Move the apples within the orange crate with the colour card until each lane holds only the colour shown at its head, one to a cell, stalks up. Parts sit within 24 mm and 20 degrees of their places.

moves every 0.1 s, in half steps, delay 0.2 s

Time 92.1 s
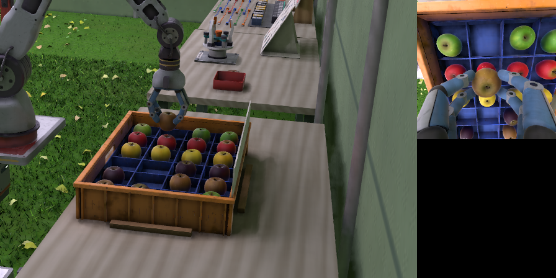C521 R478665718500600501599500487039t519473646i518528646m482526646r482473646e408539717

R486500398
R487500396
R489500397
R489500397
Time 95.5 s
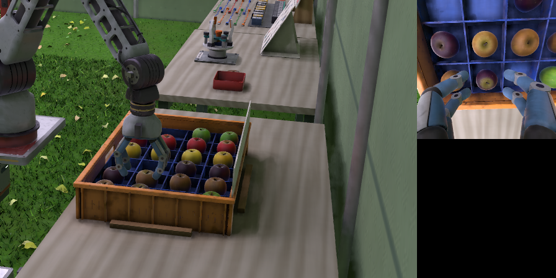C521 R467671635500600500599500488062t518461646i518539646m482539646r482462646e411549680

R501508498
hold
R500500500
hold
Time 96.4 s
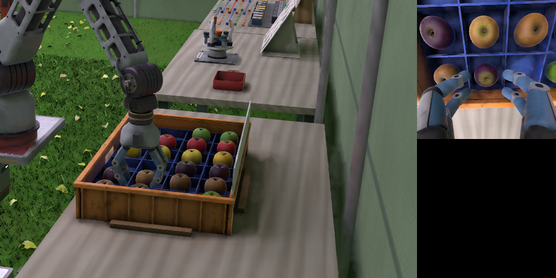C521 R467677633500600500599500487054t518465646i518536646m482536646r482465646e414551678

R500526500t500504500i500495500r500504500
R500516500t500504500i500496500m500496500r500504500
Rt500504500i500495500m500496500r500504500
R500502500t500499500i500501500m500496500r500504500
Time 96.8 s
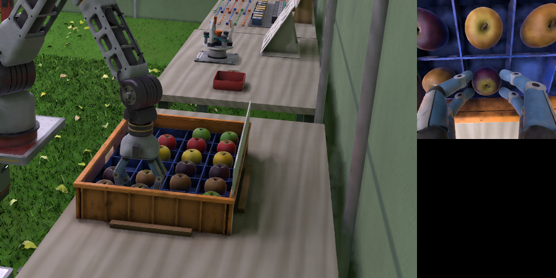C521 R467683633500600500599500487045t518470646i518531646m482531646r482470646e416554676

Ri500501500m500496500r500504500
Rt500503499i500495499
Rt500512498i500484497m500486497r500514497
Rt500518495i500475492m500476492r500524492
Rt500519494i500473491m500473490r500526490
Rr500525491
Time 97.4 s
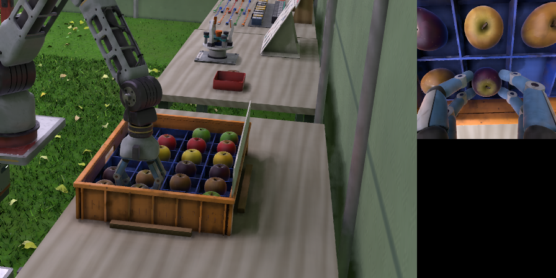C521 R467683633500600500599500487041t518471646i518529646m482528646r482473646e416554676

R500498500m500475491
R500484500t500517495
R502466504500496500500
R504444518500480500500
R506430538500462500500
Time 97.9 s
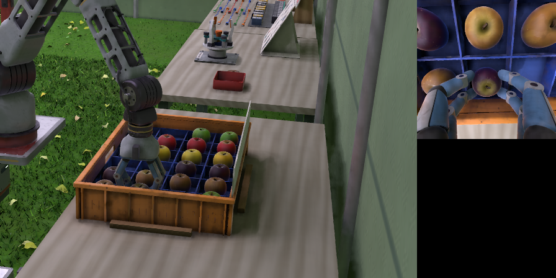C521 R467682633500600500599500487040t519472646i518528646m482527646r482474646e415553676

R508434562500442500500
R510450581499426502500
R513472594499418502500
R514488599500416500500
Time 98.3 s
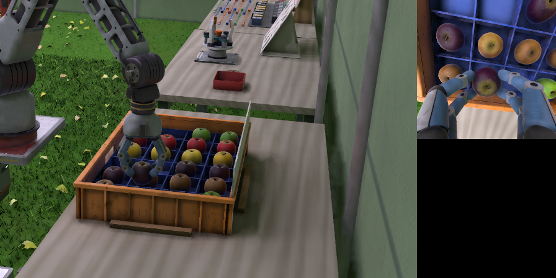C521 R469668643500600500598500521040t519472646i518528646m482527646r482474646e409545687

R514506599502416501500
R512520598502418501500
R512542588502418501500
R511558574500420500500
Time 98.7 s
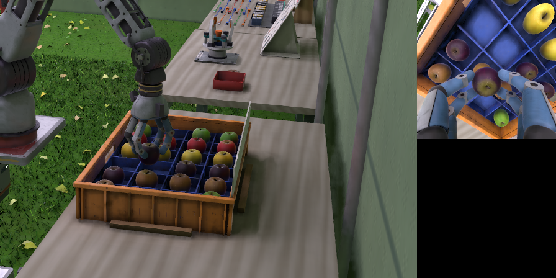C521 R471666664500600499567501574040t519472646i518528646m482526646r482474646e409542697

R506564548500432500500
R502558524500450500500
R501542508501472498500
R500526503
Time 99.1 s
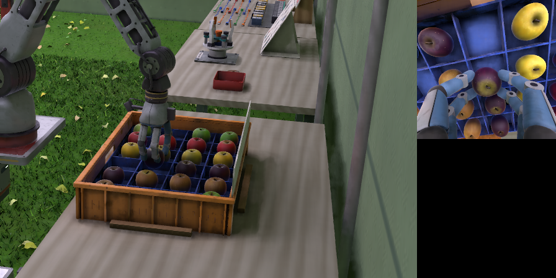C521 R473678677500600499520501598040t519472646i518528646m482526646r482474646e416546699

hold
hold
hold
R500502500t499513496i500480494m500481494r500519494
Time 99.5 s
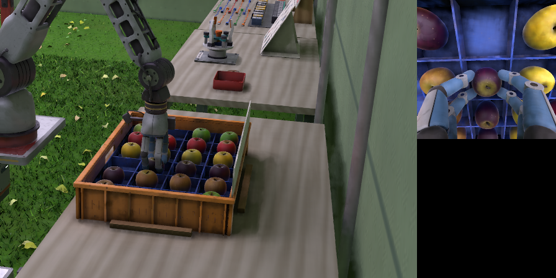C521 R473683678500600500512500599040t519472646i518528646m482526646r482474646e418547698

R500504500t500504499i500493499m500493499r500506499
Rt500499500i500500501m500501500r500499500
Ri500501500
R500498500
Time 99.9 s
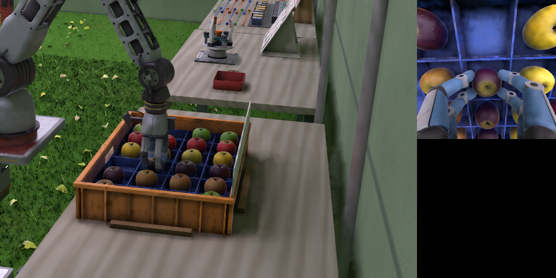C521 R473683678500600500512500599042t519471646i518529646m482528646r482472646e418547698

R498488499t500499500i500501500m500501500r500500499
R495466496t500497500i500502500m500502500r500498500
R489448489t500493500i500507500m500508500r500491500
R462448468t500492500i500508500m500510500r500489501
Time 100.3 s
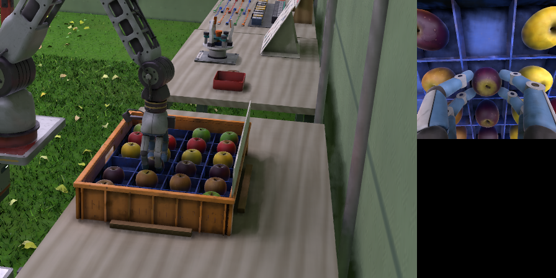C521 R473680677500600500512500599046t519469646i518531646m482529646r482471646e416545699

R432460447
R415476434r500496500
R413490432r500499500
R426500442499500502500
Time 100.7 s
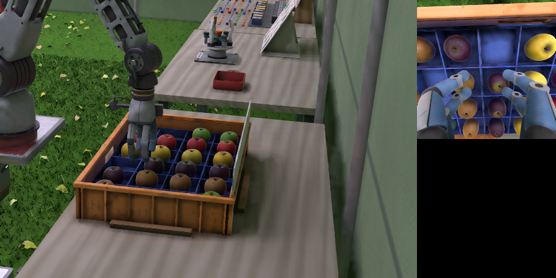C521 R460671668501600500512500599061t519461646i518538646m482538646r482461647e403540698

R442506457
R468512475
R489512491
R500510500
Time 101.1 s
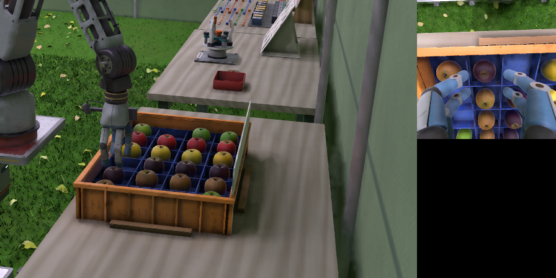C521 R448672658501600500512500599061t519461646i518538646m482539646r482461647e398538694

hold
hold
hold
R501518498t499503500i500497500m500497500r500503500
R501536498t499505500i500495500m500495500r500505500
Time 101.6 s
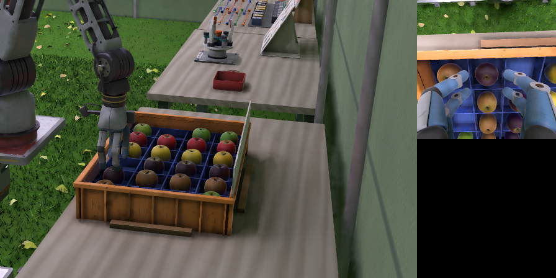C521 R448673658500600500512500599061t519461646i518538646m482539646r482461647e399539694

R500542500r500505500
R499534502t500504500i500495500m500495500r500505500
R500526500t500504500i500495500m500496500r500505500
R500516500t500504500i500495500m500496500r500505500
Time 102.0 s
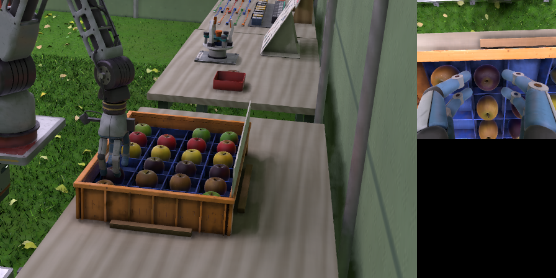C521 R448680658500600500512500599053t518466646i518534646m482535646r482466647e404542690

R500508500t500504500i500495500m500496500r500505500
Rt500501500i500501500m500496500r500505500
Rt500499500m500496500r500505500
Rm500500501r500505500
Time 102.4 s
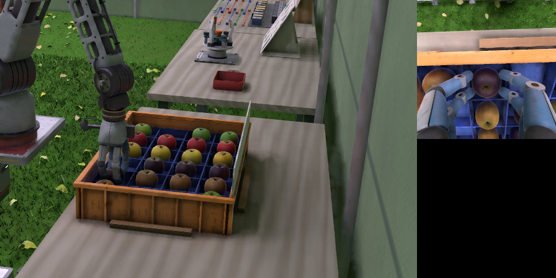C521 R448683658500600500512500599045t518469646i518530647m482530646r482471647e405543689

Rt500506499i500490498m500491498r500509498
Rt500514497i500479495m500481495r500519494
Rt500519495i500471491m500473491r500527490
Ri500473491r500526490
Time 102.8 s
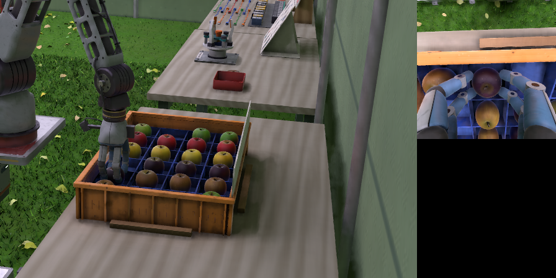C521 R448683658500600500512500599043t518470646i518529646m482528646r482474647e405543689

R500498500
R500484500
R500468503
R502450520
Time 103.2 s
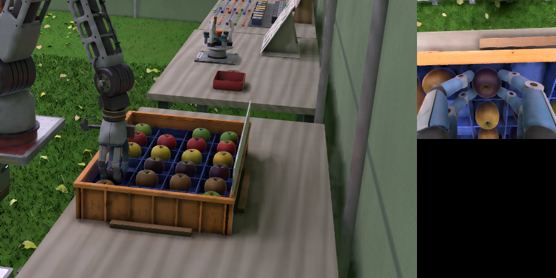C521 R448682658500600500512500599041t518471646i518528646m482527646r482475646e404542690

R506442538
R506454558
R508478572
R509508576
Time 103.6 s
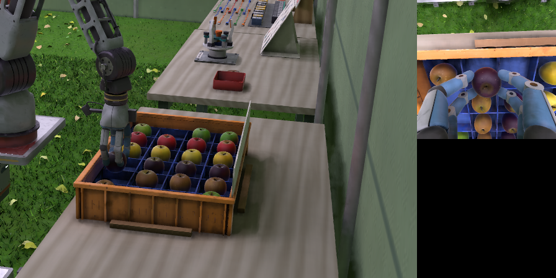C521 R449672665500600499512501599041t518471646i518528646m482527646r482475646e397537698

R508532567
R506548545
R503552525
R500542510
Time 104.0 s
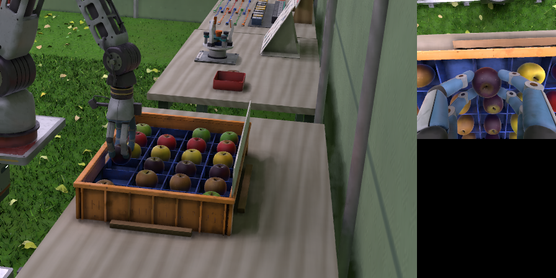C521 R451675678500600499512501599041t518471646i518528646m482527646r482475646e399537702

R500526503
R500510500
hold
hold
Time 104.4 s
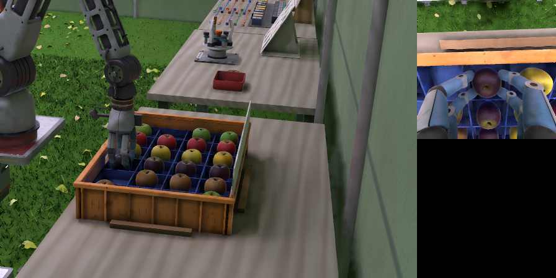C521 R451683680500600500512500599041t518471646i518528646m482527646r482475646e406540700

hold
R500502500t500513496i500481494m500482494r500519493
Rt500505499i500493499m500494499r500507499
R500502500t500499500i500500501m500500501r500499500
Ri500501500m500501500
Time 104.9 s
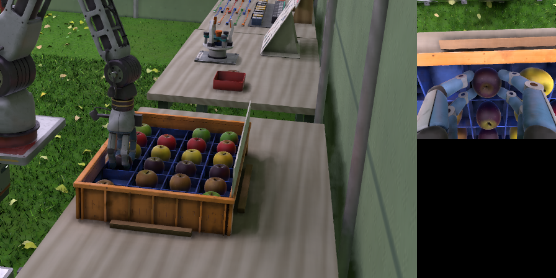C521 R451683680500600500512500599041t518471646i518528646m482527646r482475646e406540700

R500496500t500499500
R500488500m500500499r500500499
R499466494497498500500t500497500i500502500m500502500r500498500
R498446486494496501500t500493500i500506500m500508500r500491500
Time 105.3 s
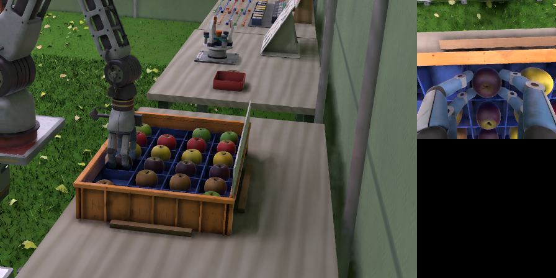C521 R451683680500600500512500599045t518469646i518531647m482529647r482473647e406540700

R493442454492492501500t500491500i500509500m500510500r500488500
R489454420490490503500t500495500i500507500
R487472399489490501500m500504500r500495500
R487486393487490500500i500501500
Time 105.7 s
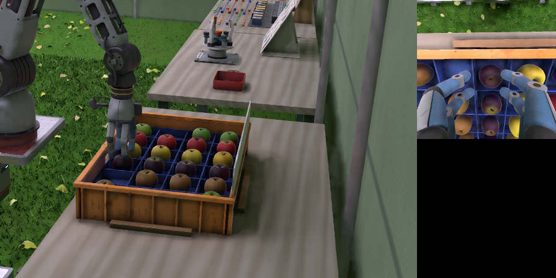C521 R450672673500600495508505600060t518461646i518537647m482537646r482464646e396536702

R486496391487490500500
R485500392489490501500
R488504407489492501500
R490506429490494500500
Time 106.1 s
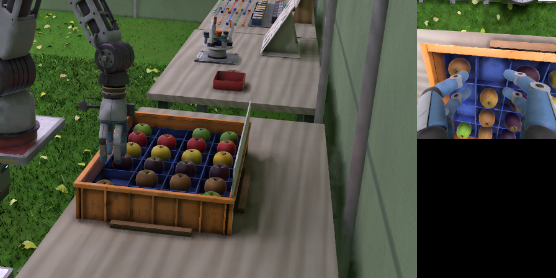C521 R447669651500599488501512599062t518461646i518539646m482539646r482461646e396538694

R495512461
R498514486497498500500
hold
R500504500
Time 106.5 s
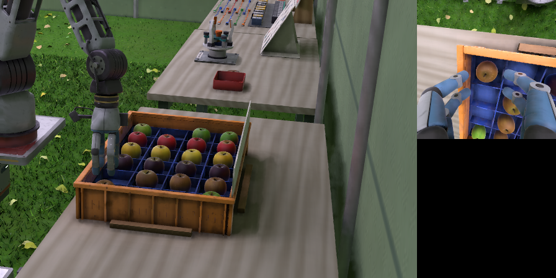C521 R445671638501599483497517598062t518461646i518539646m482539646r482461646e397539690

hold
hold
R500522497t500502500i500498500m500498500r500502500
R499542494t500505500i500495500m500495500r500505500
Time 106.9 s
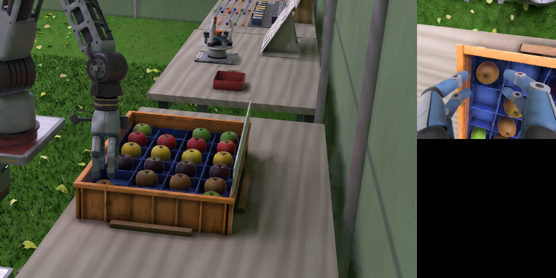C521 R445672638501598483497517598062t518461646i518539646m482539646r482461646e398540690

R499548494
R501538496t500505500i500495500m500495500r500505500
R501528496t500504500i500495500m500495500r500505500
R500518497t500504500i500495500m500495500r500504500
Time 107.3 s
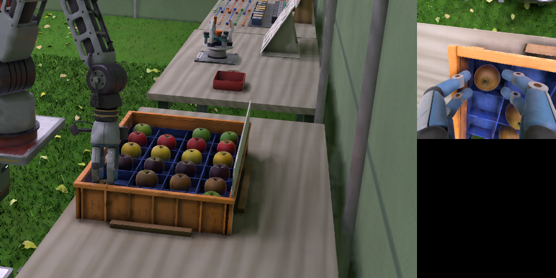C521 R445681637500598483497517598052t518466646i518534647m482534646r482467646e403543685

Rt500504500i500495500m500495500r500505500
R500504500t500504500i500499500m500495500
Rt500499500i500501500m500495500r500505500
Rm500495500r500499500
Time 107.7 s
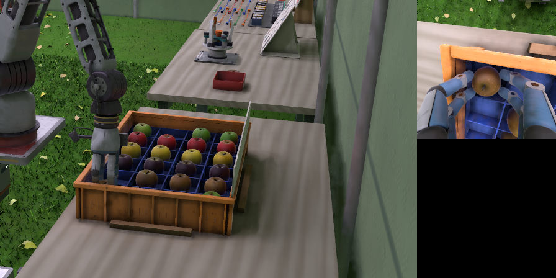C521 R445683637501598482497518598044t518471646i518531647m482529646r482471646e404544683

Rt500506499i500489498m500491498r500509498
Rt500514496i500479494m500482494r500519494
Rt500520494i500472491m500475491r500528490
Ri500474491
R500498500r500525491
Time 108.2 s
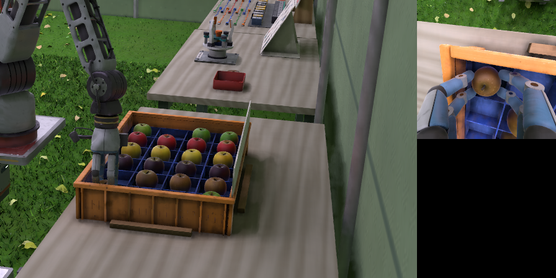C521 R445683637501598482497518598039t519473646i518528646m482525646r482474646e404544683

R500484500
R500468503
R501450518500504500500
R505442536500508500500
R509454557500510500500
